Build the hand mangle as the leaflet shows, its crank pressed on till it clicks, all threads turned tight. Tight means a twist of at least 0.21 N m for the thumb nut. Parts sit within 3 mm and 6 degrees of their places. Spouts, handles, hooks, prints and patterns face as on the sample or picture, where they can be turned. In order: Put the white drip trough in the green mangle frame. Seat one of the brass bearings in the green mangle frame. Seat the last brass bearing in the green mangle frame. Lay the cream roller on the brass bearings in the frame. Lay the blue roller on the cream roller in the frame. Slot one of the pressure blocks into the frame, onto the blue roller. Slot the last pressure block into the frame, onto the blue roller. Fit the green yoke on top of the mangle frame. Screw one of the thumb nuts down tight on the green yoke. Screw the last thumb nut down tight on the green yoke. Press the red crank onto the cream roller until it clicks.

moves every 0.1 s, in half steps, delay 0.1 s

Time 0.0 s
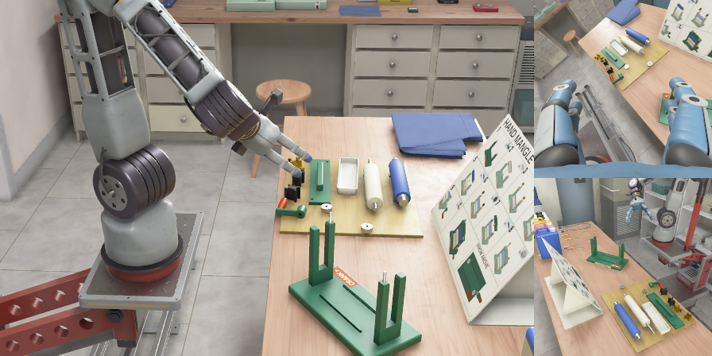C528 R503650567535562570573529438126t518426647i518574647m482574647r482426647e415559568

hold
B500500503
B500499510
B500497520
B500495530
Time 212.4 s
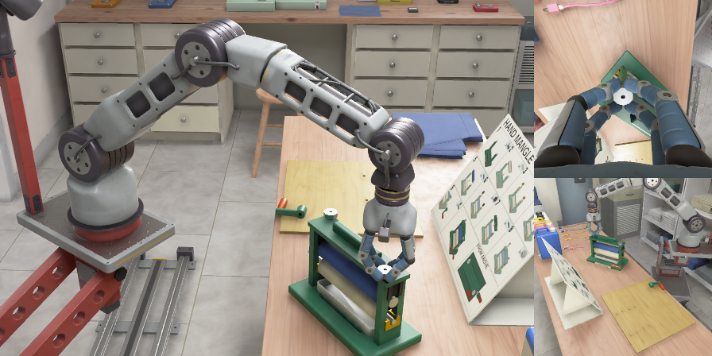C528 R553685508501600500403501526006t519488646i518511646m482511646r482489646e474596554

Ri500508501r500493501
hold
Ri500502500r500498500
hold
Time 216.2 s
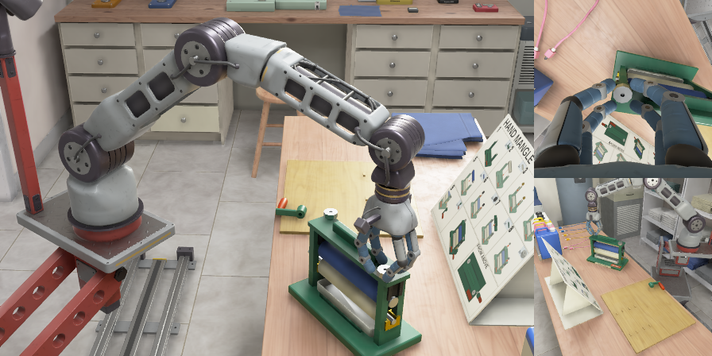C528 R553684508500600500427500568020t519482647i518518647m482518647r482482647e474596554

hold
R500504500499500499500t500503500i500498500m500498500r500502500
R500506500t500506500i500495500m500495500r500506500
R500506500i500495500m500495500
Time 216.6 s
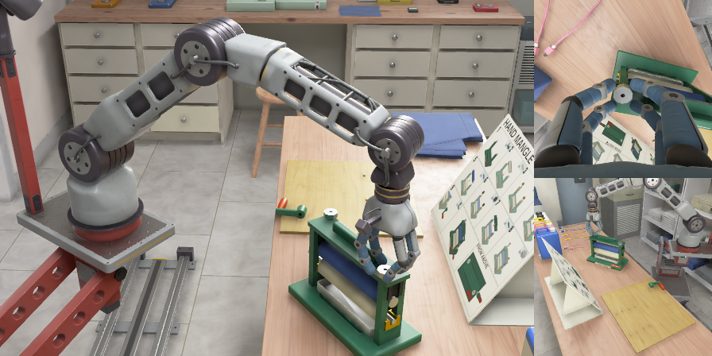C528 R553685508501600500427501568016t519485647i518517647m482516647r482484647e474595555

R500504500t500505500i500494500m500495500r500506500
R500502500t500505498i500493498m500493498r500507498
R500502500500508500500t500512494i500484492m500484492r500516492
R500502500500546500500t500501499i500499500m500499500r500501500
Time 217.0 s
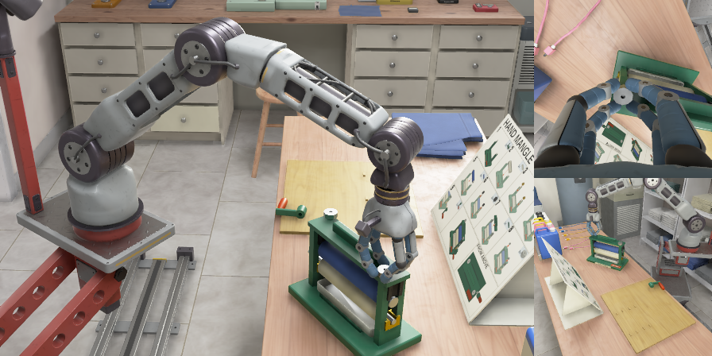C528 R553685508501600500428501570003t519490646i518509645m482510645r482491646e474596554

R500500500500586500500r500498501
R500498500500606500500t499500500i500499500m500499500r500501500
R500500500501610501500t499506498i500491496m500491496r500510496
R500500500500610500500t500510496i500486494m500486494r500514494
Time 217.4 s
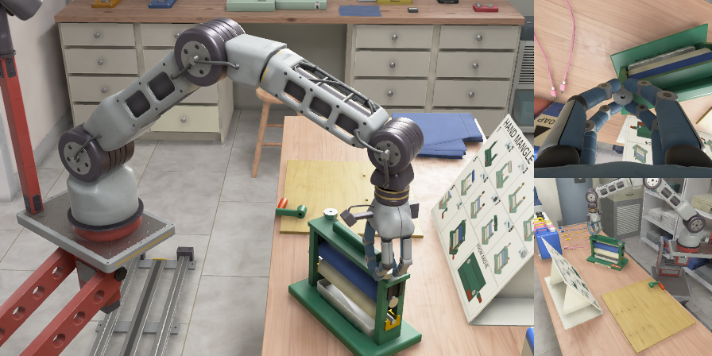C528 R553685508501600500492500600001t518491646i518508645m482508645r482492645e474596554

R500500500500610500500t500508497i500489495m500489495r500512495
R500498500500612500500t500505498i500492497m500493497r500507497
R500498500500612500500t500503499i500495498m500496499r500504498
R500498500500610500500t500501500i500497499m500498500r500502499
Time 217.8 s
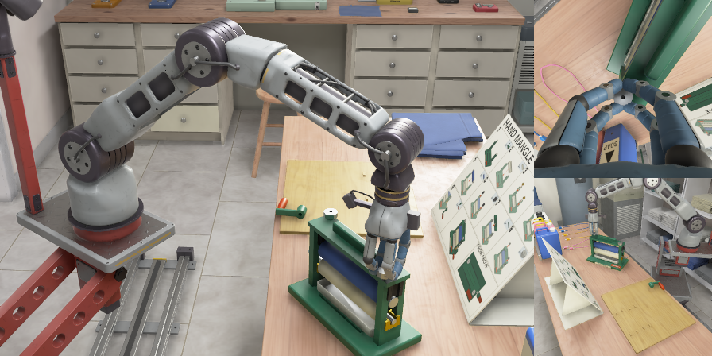C528 R553685508501600500576500565000t519493645i518507645m482507645r482494645e474596554

R499500501500610500500t499500500i500499500m500499500r500501500
R499500501500610500500m500499500r500501500
R500500500500610500500t499500500i500500499m500501500r500499500
R500500500500610500500t500499500i500501500
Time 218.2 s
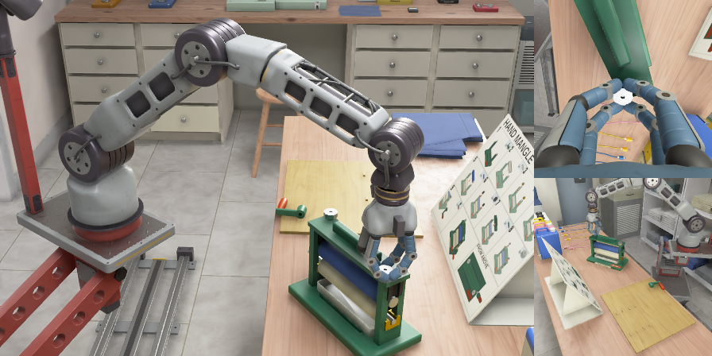C528 R553685508501600500600499499000t519492646i518508646m482508646r482493646e474596554

R500500500500610500500
R499500501500612500500r500499500
R499500501500612500500
R500500500500610500500m500501501
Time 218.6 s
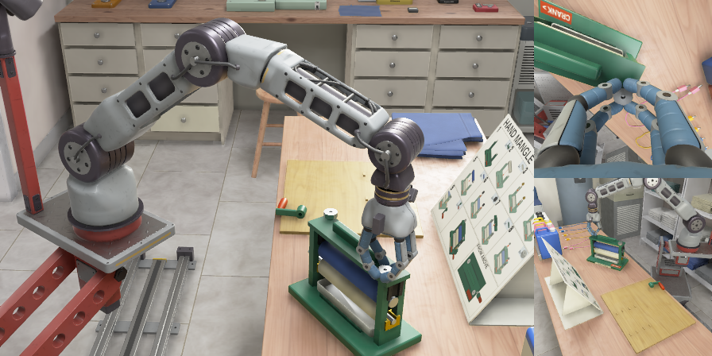C528 R553685508500600500567499425002t519491646i518509646m482508645r482492646e474596554

R500500500500610500500
R500500500500610500500
R500500500500610500500
R500500500500610500500
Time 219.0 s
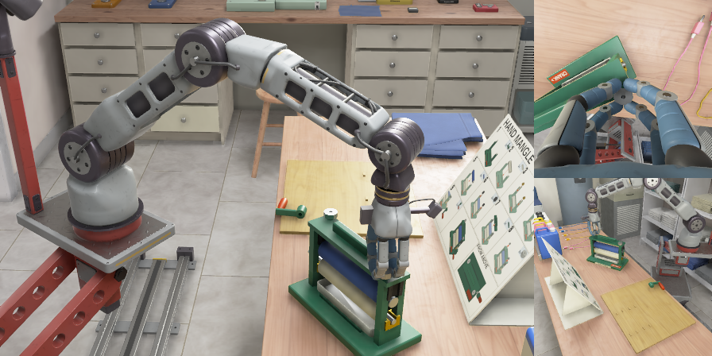C528 R553685508500600500480500402002t519491646i518509646m482509646r482492646e474596554

R500500500500612500500
R500500500500612500500
R500500500500610500500
R500500500500610500500i500501500
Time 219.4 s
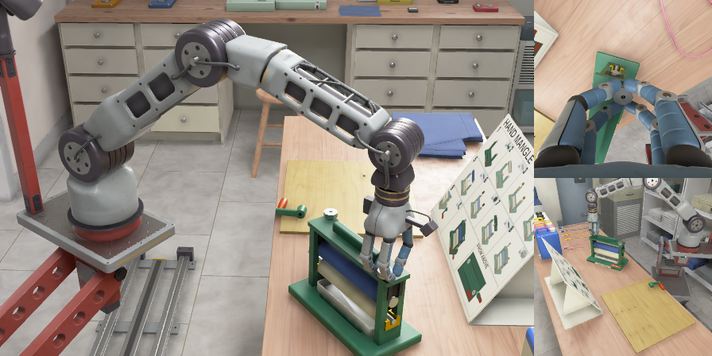C528 R553685508501600500414501448002t519491646i518509646m482509646r482492646e474596554

R500500500499610501500
R500500500499610501500
R500500500500604500500
R500500500500566500500
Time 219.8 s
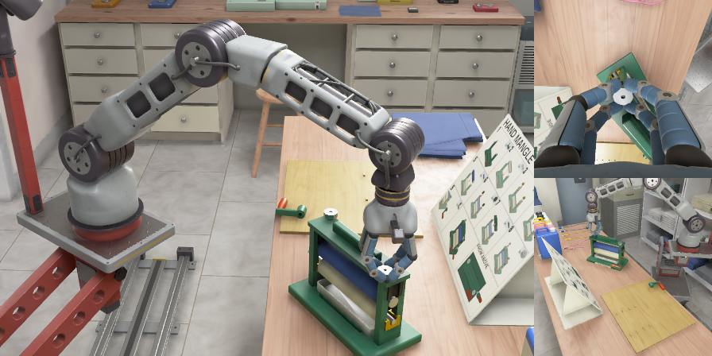C528 R553685508500600500401500516002t519491646i518509646m482509646r482492646e474596554

Ri500499500
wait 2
Rt500499500i500501500
Rt500496500i500504500m500504500r500496500
Rt500493501i500508501m500508501r500492501
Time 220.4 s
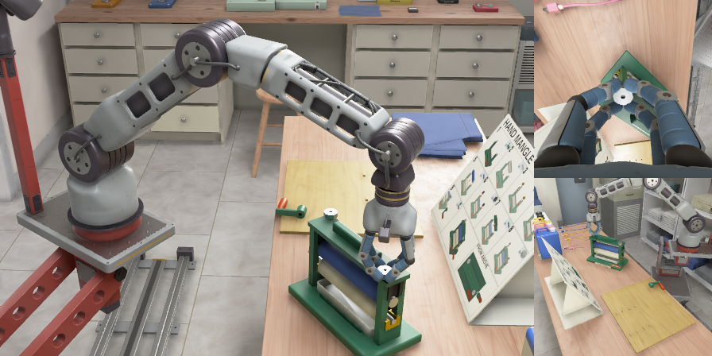C528 R553685508500600500403500526004t519490646i518509646m482509646r482491646e474596554

Rt500492501i500509501m500509501r500491501
Ri500508501r500493501
Ri500503500m500503500
Rr500499500
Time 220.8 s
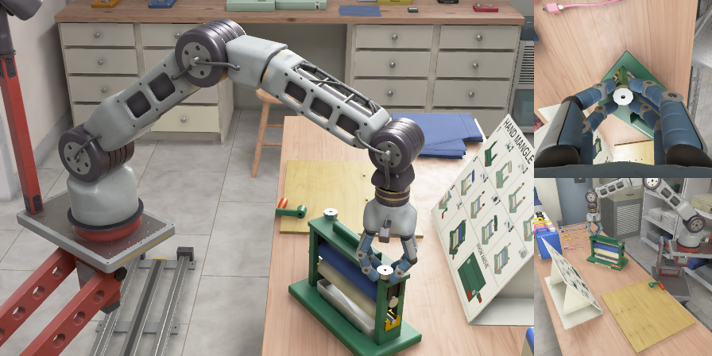C528 R553685508500600500403500526020t519482647i518518647m482518647r482482647e474596554

hold
R500498500
R500492500
R500490500500476500500
R500494500500432500500
